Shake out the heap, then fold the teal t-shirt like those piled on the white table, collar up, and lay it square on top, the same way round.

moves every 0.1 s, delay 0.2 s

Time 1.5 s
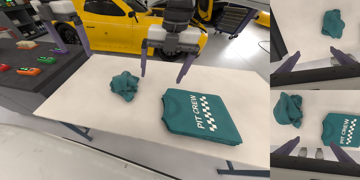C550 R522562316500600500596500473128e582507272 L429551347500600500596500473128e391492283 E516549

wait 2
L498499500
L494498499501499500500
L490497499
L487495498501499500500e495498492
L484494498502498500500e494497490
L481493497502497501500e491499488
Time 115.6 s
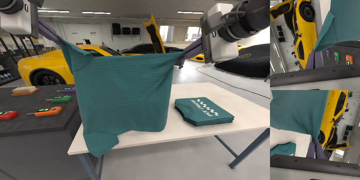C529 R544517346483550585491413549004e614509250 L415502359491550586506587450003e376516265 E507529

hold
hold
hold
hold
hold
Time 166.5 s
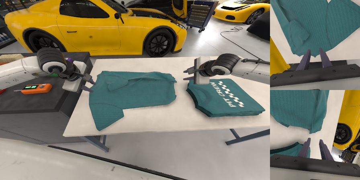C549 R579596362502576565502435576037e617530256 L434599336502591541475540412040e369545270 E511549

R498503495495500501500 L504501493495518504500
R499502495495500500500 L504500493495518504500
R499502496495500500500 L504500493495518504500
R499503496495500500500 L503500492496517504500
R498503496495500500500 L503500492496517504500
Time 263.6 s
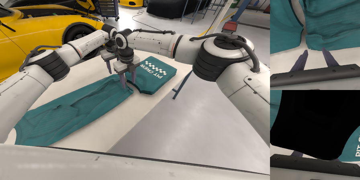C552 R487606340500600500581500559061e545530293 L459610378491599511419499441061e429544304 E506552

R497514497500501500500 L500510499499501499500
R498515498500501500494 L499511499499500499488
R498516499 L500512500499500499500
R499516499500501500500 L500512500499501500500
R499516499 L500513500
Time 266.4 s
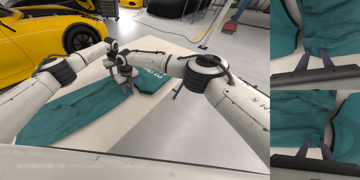C552 R485624338500600500582500558043e542541293 L459624378493599509419500442044e433550304 E506552

hold
L500503500500500500500
hold
R500504500 L499503500
hold
R500503500500500500491 L499504500500500500492
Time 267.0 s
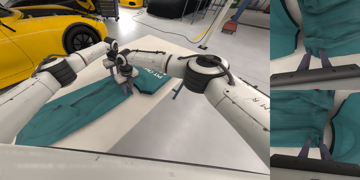C552 R485624339500600500582500558035e543541293 L459624378494599509419500442034e432550304 E506552

hold
L499503500
hold
R500503499499500500491 L499503501499500500490
hold
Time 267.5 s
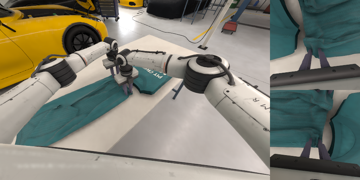C552 R485624339500600501582500558026e543541293 L459624378494599509419500442027e432550304 E506552

R499504499 L500504500
L500503500
R500503499499499500491 L500503500500500500491
hold
R499504499
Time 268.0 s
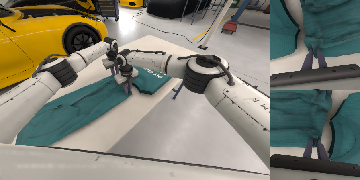C552 R485624339500600500582500558009e542541293 L459624378494599508419500442011e433550304 E506552

hold
L500504500500500500495
hold
hold
hold
hold
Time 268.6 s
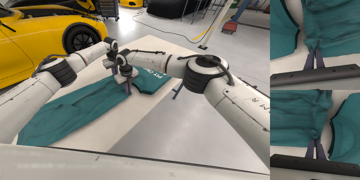C552 R485624339500600500581500558009e542541293 L459624378494599509419500442009e433550304 E506552

hold
R500503499 L500503500
hold
hold
R499504499
hold
hold
L500504500
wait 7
L500503500
hold
hold
hold
L500504500
hold
hold
hold
hold
L500503500
hold
hold
L500504500
hold
hold
hold
L500503500
hold
hold
hold
L500504500
hold
hold
hold
L500503500
hold
hold
hold
L500504500
hold
hold
hold
R500500499500500501500 L500500500500500500500
R500496499 L500496501501500500500
R501490500501501501495 L501490501503500500500
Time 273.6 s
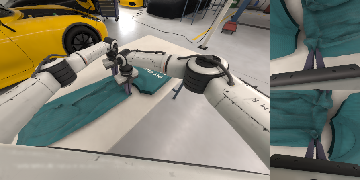C552 R485624338500600500581500558008e543540293 L459624378494599509419500442009e432550304 E506552

R501483500501501502500 L502483501504500500500
R501479500502500502500 L501479501505500499500
R502477501503500502500 L502477502505501499500
R502477501503500503500 L502477502506501498500
R503477501503500503500 L503477503507501497500
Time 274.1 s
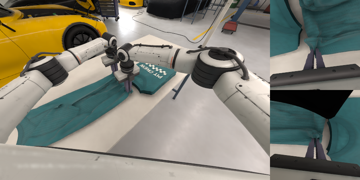C552 R486615338497600504582500558004e549535294 L459615378494599516418505442008e424547303 E506552

R504480502503500503500 L503479503507500497500
R503482502503500503500e513487500 L503482502506500497500
R503487501502500502500 L502487502504500497500
R502491501501500501500 L501491502503501498500
R501495501 L501495501
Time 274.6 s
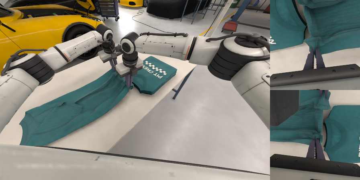C552 R487604339491599510582502558004e557528294 L461604379499596528419516444008e415545302 E506552

hold
hold
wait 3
R501496500501500500500 L501496500501500500500
R501491500502500501500 L501491501502500499500
R502484500503500501500 L501484501504500498500
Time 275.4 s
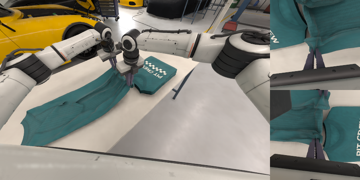C552 R488603339491599510582502558004e558527294 L461603380500596529418517445008e414545301 E506552

R503480501503500501500 L502479502505500498500
R505475502503500502500 L503475503506500498500
R506474502504500502500 L504474503506501497500
R506473502504500502500e514482495 L505473504506501497500
R506473503504499502500e513484495 L506472504506500497500
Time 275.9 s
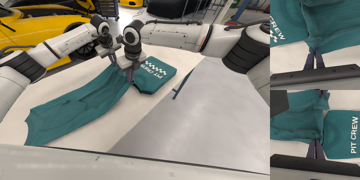C552 R490592340488598516582501558004e564522293 L462592381503593537419524447008e410541300 E506552

R507473504504500502500e513487495 L506473504507500497500
R507473504504500502500e513488495 L505474505507500497500
R508473504504500502500e512488495 L506473505506500497500
R508474505504500502500e512488494 L507473505506501497500
R509475505504500502500 L508474506506501497500
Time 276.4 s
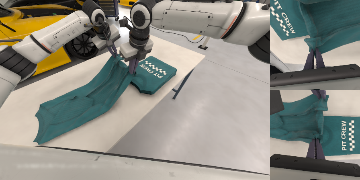C552 R493578342484596524581499558004e571514290 L465578383509587548421535451008e407537300 E506552

R510474506505500501500 L508474507505501497500
R510474507505500501500 L511475507505501497500
R511475508505500501500 L511475508506500497500
R511478507504500502500 L510477508506500497500
R510480506504500502500 L509480507505500498500
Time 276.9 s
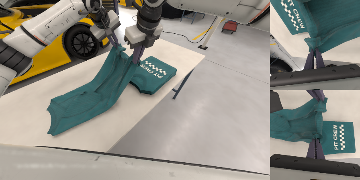C552 R498563345481593532581497558004e577509287 L470563387514581557422544456008e409533300 E506552

R507485505503500501500 L507484505503500498500
R505490504502501500500 L505489504502501499500
R502494502 L502495502502501499500
L501499501
hold
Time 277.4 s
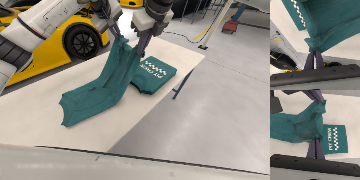C552 R503555348479591537582495557004e580507285 L474555389517577562423550459008e410531301 E506552

hold
hold
hold
L500500499
hold
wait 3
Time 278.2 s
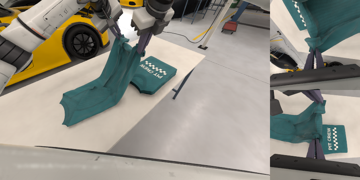C552 R503555348479591537582495557004e580507285 L474555389517576562424550460008e410531301 E506552

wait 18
R497500498 L497500498
R492501495 L492500495500500501500
R485501492499500501500 L486501492
R481500490e489495502 L482501490500500501500
R478500488498501501500e486494502 L478501489500500501500
R476501486e484495502 L476500487500500502500
R475501486498500501500 L475501486500501502500
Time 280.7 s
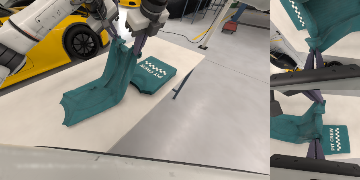C552 R496555344479591536582497557004e575505286 L467555386516577562423549460008e403532297 E506552

R475501486498500501500 L476501486500501502500
R475501486498501501500 L476501487
R474501485 L476501487500500502500
R474501485499500501500 L475501487
R475501486498500501500 L475501486500501502500
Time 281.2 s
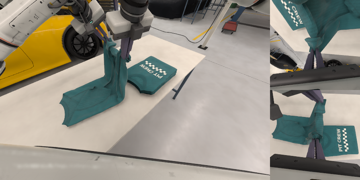C552 R482556336478592533583500556004e565504287 L454555378514577563421547460008e391534290 E506552

R475501486498500502500 L475501486
R475501486498501501500e481496499 L476501487500500502500
R477500487498501501500 L478501488
R480500489 L481501489500500501500
R485501491499500501500 L485501492500501501500
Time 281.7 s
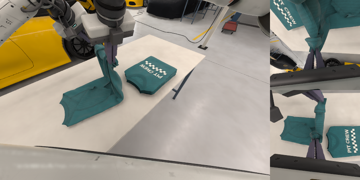C552 R468556328477592530583503555004e555503288 L441556371512577563419544461008e381535282 E506552

R490500494 L490500495
R495500498
L499500499
hold
hold
